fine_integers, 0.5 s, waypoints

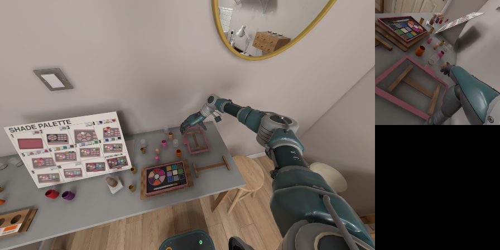R 616 -169 44, 1 3 -100, -1 100 3, 96, tips 15 -27 114, 21 120 115, 4 121 116, -12 122 113, -28 116 93. Base. Camera 133 -21 628, 68 -15 -72, -22 -98 0
61558,-16904,4435,-231,31322,494,9600,1515,-2661,11429,2119,12012,11491,376,12080,11647,-1239,12173,11269,-2800,11646,9288,0,0,0

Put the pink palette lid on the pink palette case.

61513,-17010,3073,-232,31331,492,9600,1526,-2748,11384,2117,12039,11474,377,12092,11645,-1239,12170,11273,-2808,11810,9212,2,-4,0
